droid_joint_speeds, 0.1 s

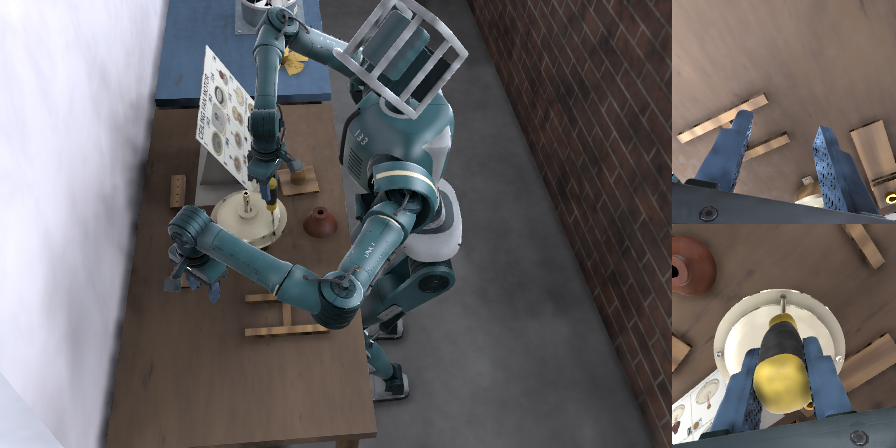R joints 120 1 -99 96 -61 79 114, 337 86 262, 0 1 -100, 41 91 1, 29. L joints 111 66 -96 92 -80 103 81, 455 391 281, 0 -1 -100, 81 -58 1, 46. Torso joints 351. Base. Camera 221 1126 1371, -3 -64 -76, -100 1 3

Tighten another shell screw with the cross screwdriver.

[0.01, 0.03, 0.14, -0.01, -0.01, 0.13, -0.46, 1.00, 0.01, 0.01, 0.01, 0.03, 0.00, 0.01, 0.02, 0.58, 0.000, 0.000, 0.000, 0.00]
